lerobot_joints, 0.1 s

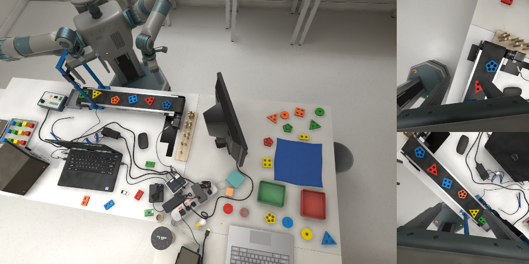R joints 140 30 -106 96 -47 97 -117, 502 -146 312, 0 0 -100, 0 -100 0, 128. L joints 137 26 -126 95 -49 79 -49, 586 154 194, 0 0 -100, 98 -18 0, 84. Torso joints 444. Base. Camera 1490 57 1265, -40 12 -91, 46 88 -9
{"right_j1.pos": 140.2, "right_j2.pos": 30.4, "right_j3.pos": -106.0, "right_j4.pos": 96.5, "right_j5.pos": -46.9, "right_j6.pos": 96.9, "right_j7.pos": -117.4, "right_grip.pos": 100, "left_j1.pos": 137.2, "left_j2.pos": 25.6, "left_j3.pos": -125.5, "left_j4.pos": 94.8, "left_j5.pos": -48.8, "left_j6.pos": 78.9, "left_j7.pos": -49.0, "left_grip.pos": 65, "t1.pos": 444.2, "forward.pos": 0.0, "left.pos": 0.0, "turn_left.pos": 0.0}

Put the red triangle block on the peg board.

{"right_j1.pos": 140.1, "right_j2.pos": 30.4, "right_j3.pos": -106.0, "right_j4.pos": 96.5, "right_j5.pos": -46.9, "right_j6.pos": 96.9, "right_j7.pos": -117.4, "right_grip.pos": 100, "left_j1.pos": 136.0, "left_j2.pos": 23.2, "left_j3.pos": -124.9, "left_j4.pos": 93.7, "left_j5.pos": -49.1, "left_j6.pos": 77.5, "left_j7.pos": -36.3, "left_grip.pos": 65, "t1.pos": 444.3, "forward.pos": 0.0, "left.pos": 0.0, "turn_left.pos": 0.0}
